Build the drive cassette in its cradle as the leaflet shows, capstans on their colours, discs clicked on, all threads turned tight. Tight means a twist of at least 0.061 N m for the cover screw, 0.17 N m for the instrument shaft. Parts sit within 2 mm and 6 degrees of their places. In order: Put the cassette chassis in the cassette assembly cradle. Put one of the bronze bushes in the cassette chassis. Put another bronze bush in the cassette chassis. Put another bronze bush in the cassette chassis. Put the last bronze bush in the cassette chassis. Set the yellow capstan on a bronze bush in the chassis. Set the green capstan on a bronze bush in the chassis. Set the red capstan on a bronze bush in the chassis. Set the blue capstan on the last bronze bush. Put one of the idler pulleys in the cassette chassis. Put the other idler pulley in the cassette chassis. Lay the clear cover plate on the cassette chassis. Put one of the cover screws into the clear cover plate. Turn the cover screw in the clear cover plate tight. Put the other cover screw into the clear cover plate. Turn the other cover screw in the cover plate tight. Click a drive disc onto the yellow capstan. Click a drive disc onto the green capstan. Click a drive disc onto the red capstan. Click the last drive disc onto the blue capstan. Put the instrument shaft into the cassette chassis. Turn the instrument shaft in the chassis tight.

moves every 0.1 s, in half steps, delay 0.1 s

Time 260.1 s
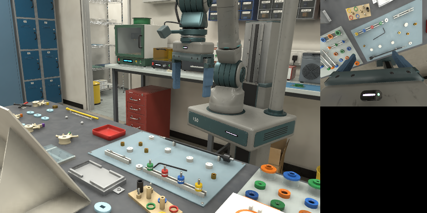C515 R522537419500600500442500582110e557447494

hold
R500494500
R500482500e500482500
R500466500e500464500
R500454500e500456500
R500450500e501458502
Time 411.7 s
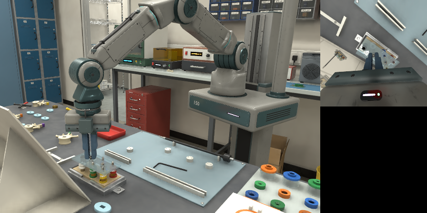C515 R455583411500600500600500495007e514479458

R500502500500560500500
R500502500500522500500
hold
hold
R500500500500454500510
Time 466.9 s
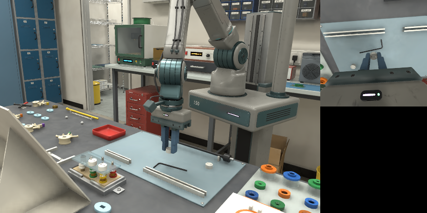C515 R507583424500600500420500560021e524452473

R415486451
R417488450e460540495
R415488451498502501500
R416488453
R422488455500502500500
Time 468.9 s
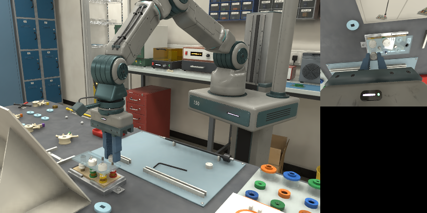C515 R472580403500600500421500562021e508473468

R500508500
R502510499
R500510500
R500508500
R500502500
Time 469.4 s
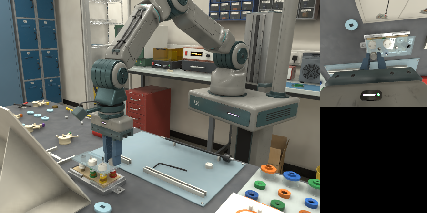C515 R471583403500600500421500562021e508475467

hold
hold
R500508500
R500512500
R500516500
R500520500
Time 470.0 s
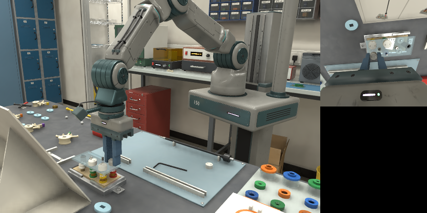C515 R471583403500600500421500562021e508475467

R500522500
R501518502
R501510502
R501500502
R501498502
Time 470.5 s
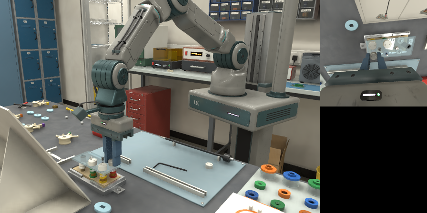C515 R471583403500600500421500562021e508475467

hold
hold
hold
R500500500500500500515
hold
hold
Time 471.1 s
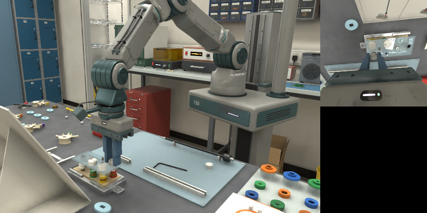C515 R472583403500600500421500562034e508475467

hold
R500496500
R506484503
R517472506500502500500
R550480515500506500500
R580494524500508500500
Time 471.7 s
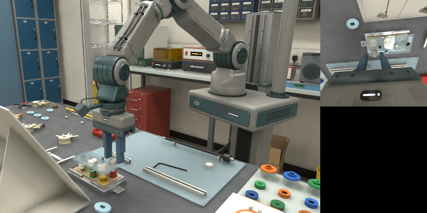C515 R473580404500600500422500562036e509472468

R595504529500508500500
R597510530500508500500
R598514532500510500500e539460503
R598514532500510500500
R598512532500508500500
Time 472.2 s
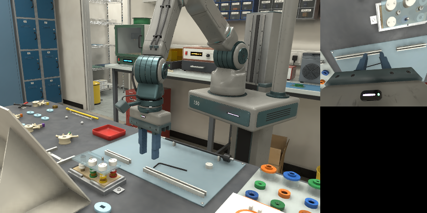C515 R498581412500600500427500568036e520459469

R600512531502508499500
R600512531502510499500
R597512530499510498500
R595514529499508498500
R586514527500508500500
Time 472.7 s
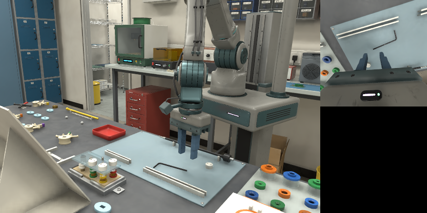C515 R525584420500600500433500575036e534451466

R562516520
R538516511502504499500
R516512505
hold
hold
